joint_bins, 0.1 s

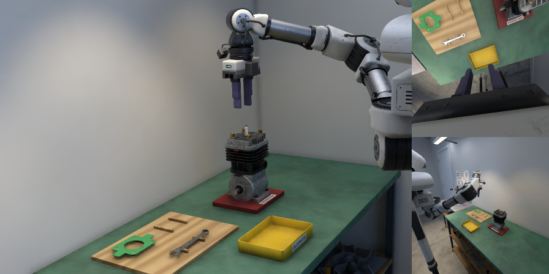R joints 63 118 -68 97 -58 105 51, 680 -50 396, 0 1 -100, -13 -99 -1, 36. Torso joints 666. Base. Camera -60 1241 680, 54 -80 -25, -84 -55 -6

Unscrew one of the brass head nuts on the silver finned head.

133 129 120 120 126 124 149 84 128 128 128 128
